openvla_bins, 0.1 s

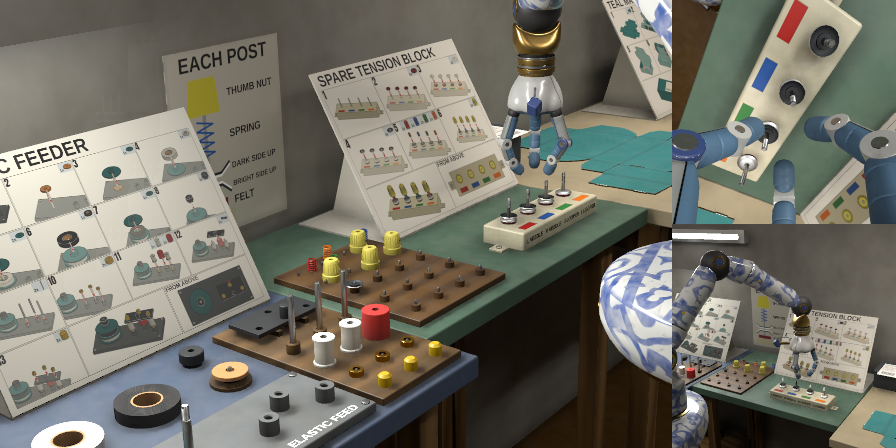R 323 -98 1704, 4 95 32, -75 -18 63, 36, tips 0 -26 147, 23 13 147, -22 13 147. Base. Camera 582, -4 -95 -32

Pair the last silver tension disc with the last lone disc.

116 133 118 128 128 128 66 128 128 128 128 128 128 128 128 128 128 128 128
